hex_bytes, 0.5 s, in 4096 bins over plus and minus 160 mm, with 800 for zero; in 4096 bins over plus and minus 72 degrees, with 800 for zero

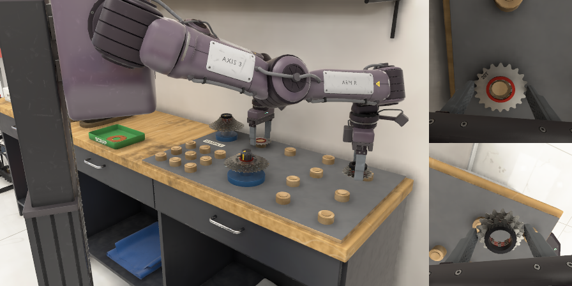R 367 443 954, 0 100 0, -27 0 -96, 73. L 166 533 1435, 0 100 0, -67 0 -74, 81. Base. Camera 1355, -1 36 93, 100 2 0

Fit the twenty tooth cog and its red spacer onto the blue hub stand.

8008008008008008006C58018046DA7FC80180159F800800800
